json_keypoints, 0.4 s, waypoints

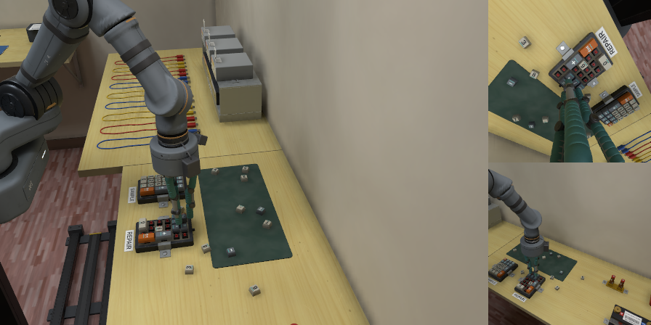R 471 -50 50, 0 0 -100, -100 -1 0, 20. Base. Camera 486 -831 687, 14 83 -54, 98 -17 -1
{"arm": {"points": [471.4, -49.5, 170.3, 491.6, -49.4, 50.2, 451.2, -49.7, 50.3]}, "base": [0.0, 0.0, 0.000]}

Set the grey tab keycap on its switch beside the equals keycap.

{"arm": {"points": [471.3, -49.4, 164.6, 489.6, -49.3, 44.6, 452.9, -49.6, 44.6]}, "base": [0.0, 0.1, 0.000]}
